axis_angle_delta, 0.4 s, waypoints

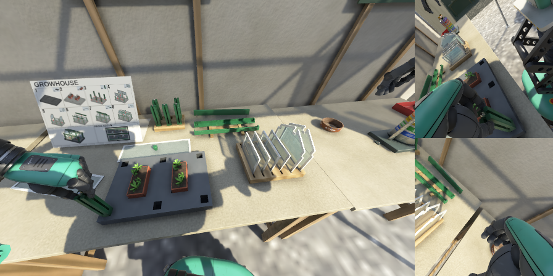R 522 -439 312, 0 0 -100, 94 34 0, 64, tips 15 7 124, 21 86 126, 4 86 125, -13 86 122, -27 89 109. L 253 339 154, -1 0 -100, -27 96 0, 9, tips 15 -30 124, 15 -62 125, 7 -45 63, -10 -43 56, -22 -42 51. Base. Head 7 37. Camera 144 10 491, 71 9 -70, 11 -99 -2

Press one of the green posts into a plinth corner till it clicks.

right position: 0.0 0.0 0.0; thumb: 0.0 0.0 0.0; index: 0.0 0.1 0.0; middle: 0.0 0.0 0.0; ring: 0.0 0.0 0.0; little: 0.0 -0.1 0.0
left position: -0.1 0.1 -0.7; rotation: -0.99 -0.17 0.00 0.5; gripper: 0.0; thumb: 0.2 -2.5 -0.9; index: 0.4 2.3 -0.9; middle: 0.0 0.0 0.0; ring: 0.0 0.0 0.0; little: 0.1 0.0 0.1
base: 0.0 0.0 0.0
